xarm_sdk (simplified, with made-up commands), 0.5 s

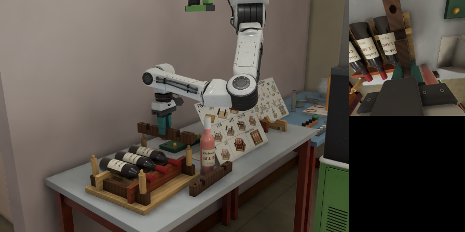R 522 287 181, 0 0 -100, 9 -100 0, 23. Base. Camera -404 1245 619, 65 -71 -27, -74 -67 -3
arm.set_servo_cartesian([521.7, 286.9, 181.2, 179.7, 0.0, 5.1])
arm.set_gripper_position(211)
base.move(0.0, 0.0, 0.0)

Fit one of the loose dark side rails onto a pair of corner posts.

arm.set_servo_cartesian([521.5, 285.1, 166.1, 180.0, 0.4, 5.1])
arm.set_gripper_position(3)
base.move(-0.1, 0.0, 0.0)
